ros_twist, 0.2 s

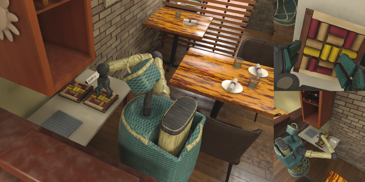R 537 -205 87, 0 1 -100, 100 10 0, 92. Base. Camera -339 755 1202, 40 -66 -64, -83 -55 5

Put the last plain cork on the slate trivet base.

twist: {linear: {x: -0.135, y: -0.180, z: 0.028}, angular: {x: -0.01, y: 0.00, z: 0.00}}
gripper: {position: 0.112}
cmd_vel: {linear: {x: 0.000, y: 0.000}, angular: {z: 0.00}}
